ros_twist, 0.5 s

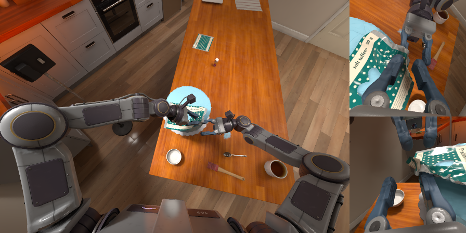R 369 -115 209, -16 99 -3, 99 16 0, 36. L 390 -73 257, 4 -80 -59, -99 -13 11, 14. Base. Camera 216 4 727, 36 2 -93, 6 -100 0

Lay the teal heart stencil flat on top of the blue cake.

right_twist: {linear: {x: 0.000, y: 0.000, z: 0.000}, angular: {x: 0.00, y: 0.00, z: 0.00}}
right_gripper: {position: 0.036}
left_twist: {linear: {x: 0.004, y: 0.004, z: 0.005}, angular: {x: 0.03, y: -0.11, z: -0.06}}
left_gripper: {position: 0.014}
cmd_vel: {linear: {x: 0.000, y: 0.000}, angular: {z: 0.000}}
